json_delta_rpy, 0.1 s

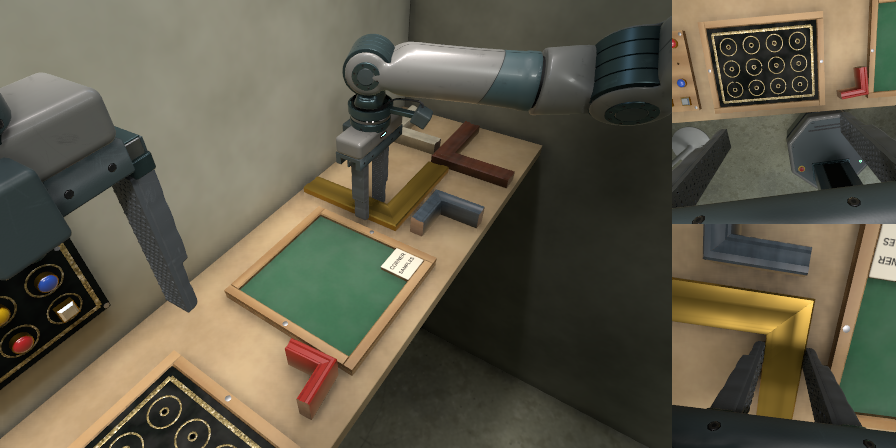R 656 -290 20, 0 0 -100, 6 100 0, 45. L 564 230 300, 0 0 -100, 0 -100 0, 128. Base. Camera 342 271 553, 43 -61 -67, -84 -54 -5

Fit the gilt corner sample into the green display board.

{"right": {"position": {"x": -0.9, "y": 3.3, "z": 12.9}, "rotation": {"roll": 0.0, "pitch": 0.1, "yaw": -1.0}, "grip": 0.28}}
